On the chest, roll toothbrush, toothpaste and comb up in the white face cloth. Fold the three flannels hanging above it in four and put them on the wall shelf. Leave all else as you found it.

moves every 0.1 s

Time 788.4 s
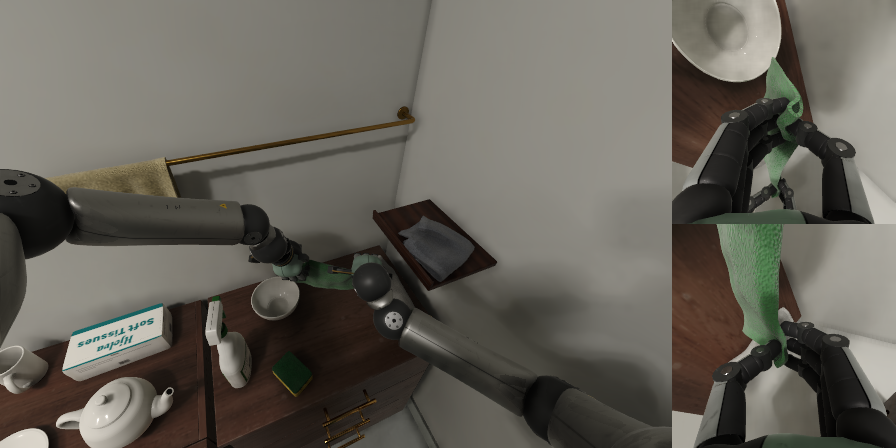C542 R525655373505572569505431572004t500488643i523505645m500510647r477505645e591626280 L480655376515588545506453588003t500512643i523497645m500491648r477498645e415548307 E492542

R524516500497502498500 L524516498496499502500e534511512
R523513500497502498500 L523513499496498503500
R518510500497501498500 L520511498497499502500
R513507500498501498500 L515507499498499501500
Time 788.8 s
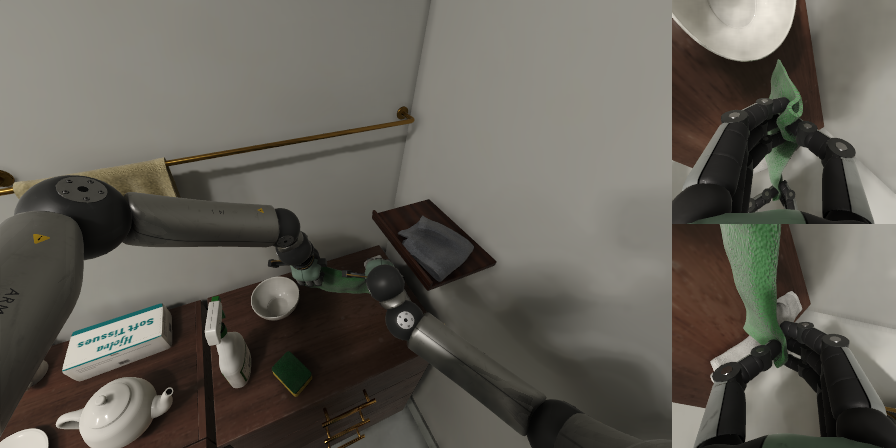C542 R534662373508575565505434575004t500488643i523505645m500510647r477505645e591630272 L489661376512591541506459591003t500512643i523497645m500491648r477498645e428552311 E492542

R506503499 L506503499
R502500499
L499499498500500500500
hold
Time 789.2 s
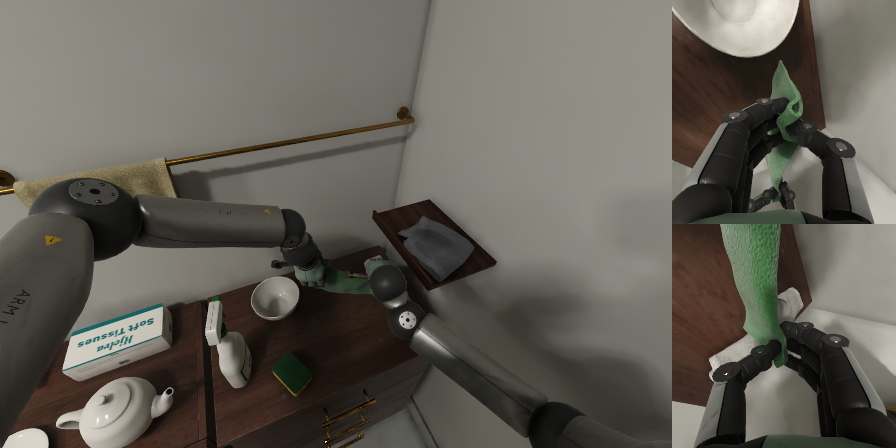C542 R535662373509575565505434575004t500488643i523505645m500510647r477505645e591630272 L490662376511591540506459591003t500512643i523497645m500491648r477498645e431553312 E492542

hold
hold
R498499499 L499499499
L498499499
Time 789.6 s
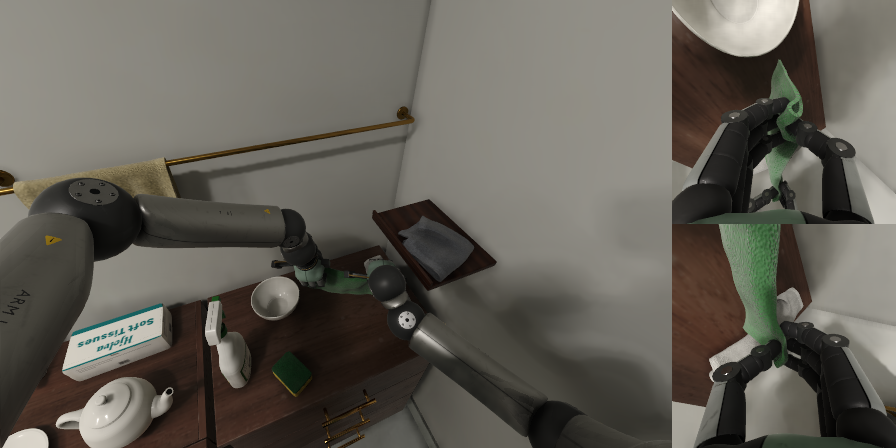C542 R535662374509575565505434575004t500488643i523505645m500510647r477505645e591630272 L490662376511591540506459591003t500512643i523497645m500491648r477498645e431553312 E492542

hold
hold
L499498499
hold
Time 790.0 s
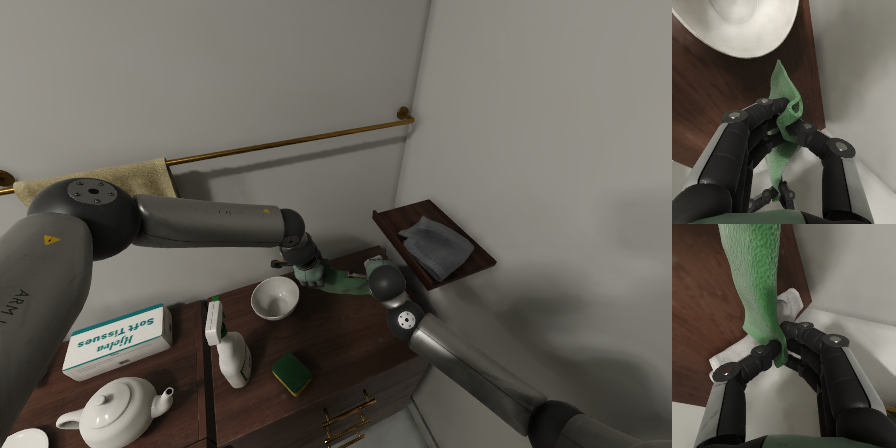C542 R535662374509575565505434575004t500488643i523505645m500510647r477505645e591630272 L490662376511591540506459591003t500512643i523497645m500491648r477498645e430553312 E492542

hold
hold
hold
hold
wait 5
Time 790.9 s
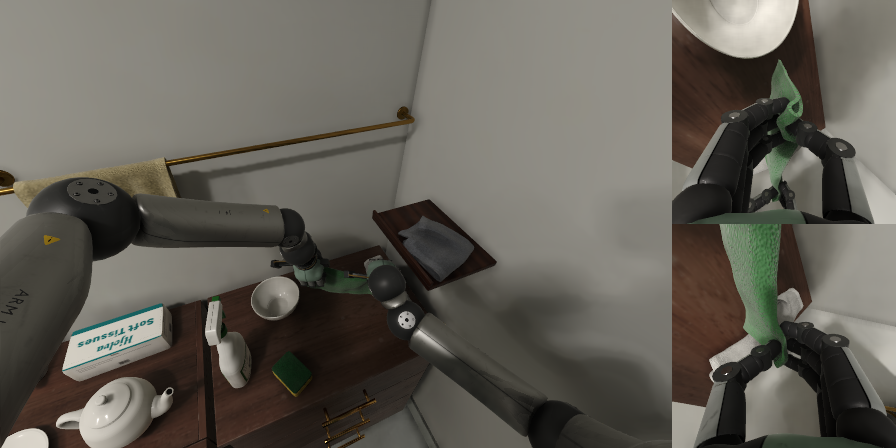C542 R535662374509575565505434575004t500488643i523505645m500510647r477505645e591630272 L490662376511591540506459591003t500512643i523497645m500491648r477498645e430553312 E492542

R499502500 L500503500
R499506501 L500507501
R499510501 L499511501
R500513500 L499513501
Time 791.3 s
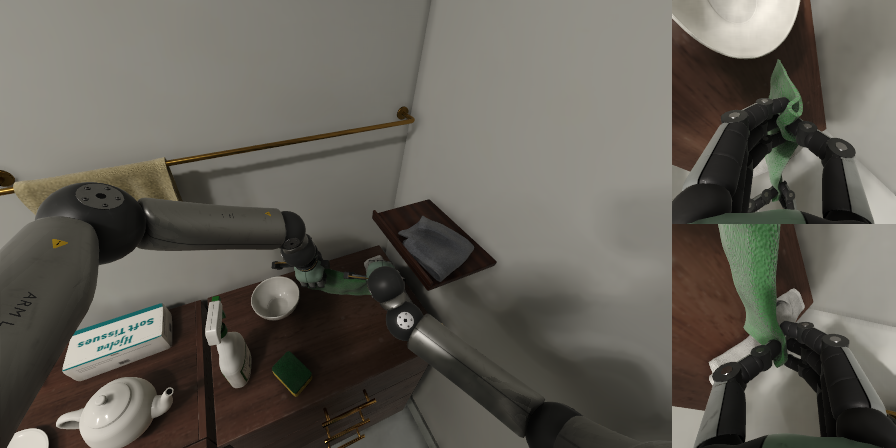C542 R535665374509575565505434575004t500488643i523505645m500510647r477505645e590631272 L490665377511591540505459591003t500512643i523497645m500491648r477498645e431556312 E492542

R500515497499500500500 L500515498
R499515495 L500514495499500500500e501514499
R499512491498500500500 L499512490498500500500e498518499
R499510488497500500500 L499510488498500500500
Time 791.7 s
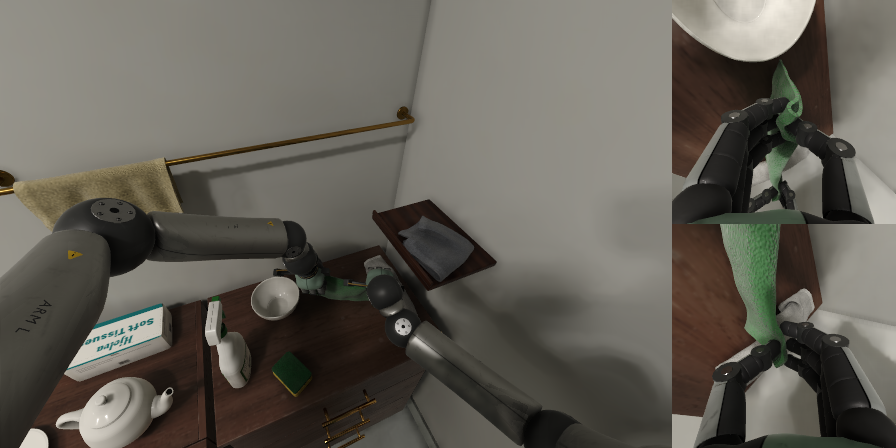C542 R535671372509577564505436576004t500488643i523505645m500510647r477505645e589632269 L490671375511592538506461592003t500512643i523497645m500491648r477498645e431561311 E492542

R499509486497500500500 L499510486497500500500
R500508485498499501500 L500509485497500500500
R501508484497499501500 L500508484498500500500
R500507485497499501500 L500507484498500500500
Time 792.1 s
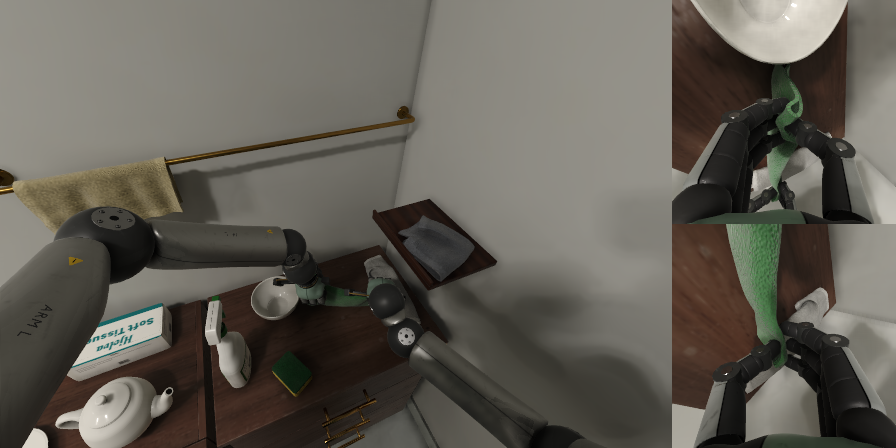C542 R535676366508579560505439579004t500488643i523505645m500510647r477505645e589633264 L490675369511593535506465593003t500512643i523497645m500490648r477498645e430564311 E492542

R500507484497499502500 L499507484498500500500
R500507484497499502500 L499507485498500500500
R500507485497499502500 L500507485497500501500
R500508485497499502500 L500508484496500501500
